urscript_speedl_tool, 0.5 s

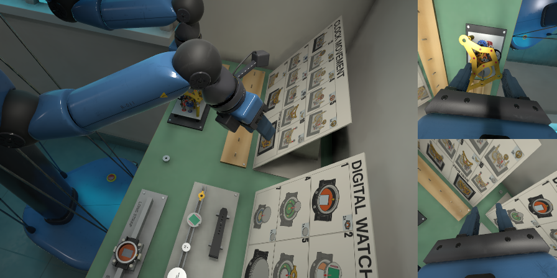R 132 442 351, 61 79 8, 60 -39 -70, 38. L -31 548 610, 0 100 0, -95 0 31, 67. Base. Camera 1520, 4 81 59, 100 -5 0

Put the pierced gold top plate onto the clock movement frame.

speedl(in_tool([0.000, 0.000, 0.000, 0.00, 0.00, 0.00]), a=5) # right
rq_move(151) # right
speedl(in_tool([0.002, 0.000, 0.014, 0.00, 0.00, 0.00]), a=5) # left
rq_move(99) # left
set_base([0.000, 0.000, 0.000])
